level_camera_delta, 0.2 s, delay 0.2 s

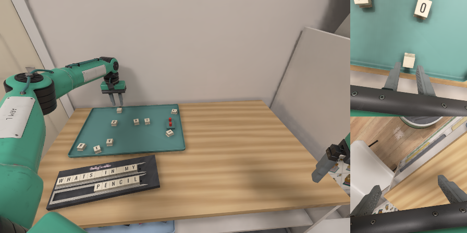R 360 325 186, 0 100 0, -91 0 42, 110. L -306 497 758, 0 100 0, -100 0 -8, 30. Base. Head 25 38. Camera 556, 0 61 79, 100 0 0

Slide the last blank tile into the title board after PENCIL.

R500500500500500500500 L500533500500499500500 B500500500 E499500
